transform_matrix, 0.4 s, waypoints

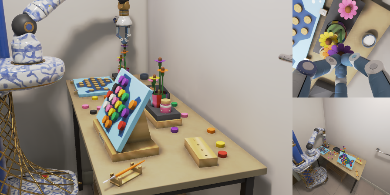R 596 259 238, 0 1 -100, 100 -8 0, 0, tips 0 -8 147, 7 3 147, -6 3 147. Base. Camera 142 -1730 535, 27 91 -30, 96 -28 -1
matrix: 0.082 0.997 0.003 0.596 0.997 -0.082 0.006 0.259 0.006 0.002 -1.000 0.238; gripper: 0.000; thumb: 0.000 -0.008 0.147; index: 0.007 0.003 0.147; middle: -0.006 0.003 0.147
base: 0.000 0.000 0.000

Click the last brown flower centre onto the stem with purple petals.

matrix: 0.073 0.997 -0.008 0.595 0.997 -0.073 0.002 0.260 0.001 -0.009 -1.000 0.250; thumb: 0.000 -0.001 0.144; index: -0.002 -0.001 0.143; middle: 0.002 -0.001 0.143
